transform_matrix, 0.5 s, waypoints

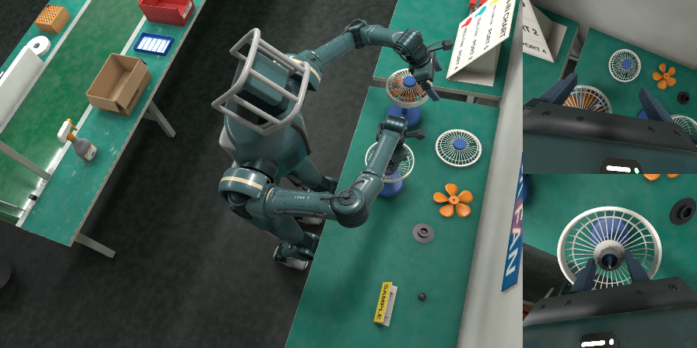R 403 84 174, 0 0 -100, 66 -75 0, 52. L 489 349 275, 50 6 -86, 11 -99 0, 110. Base. Camera 466 -595 1463, -32 36 -88, 92 34 -20
right matrix: 0.753 0.658 -0.003 0.403 0.658 -0.753 -0.004 0.084 -0.005 0.001 -1.000 0.174; gripper: 0.052
left matrix: 0.859 0.113 0.500 0.489 0.097 -0.994 0.059 0.349 0.503 -0.002 -0.864 0.275; gripper: 0.110
base: 0.000 0.000 0.000

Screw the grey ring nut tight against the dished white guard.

right matrix: 0.753 0.658 0.000 0.403 0.658 -0.753 -0.003 0.084 -0.002 0.003 -1.000 0.174; gripper: 0.029
base: 0.001 0.000 0.000
